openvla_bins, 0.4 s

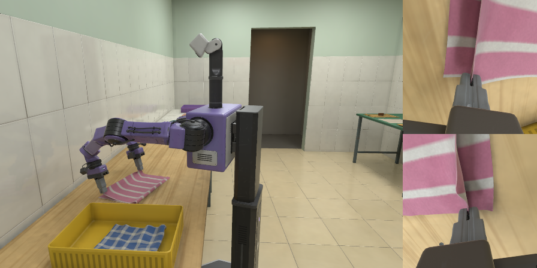R -370 208 1563, 26 96 13, -89 19 41, 2. L -486 279 1279, 26 96 13, 89 -19 -41, 2. Base. Camera 616, -1 -97 -24

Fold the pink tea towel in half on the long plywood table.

123 133 131 126 128 128 0 122 133 131 128 128 126 15 128 128 128
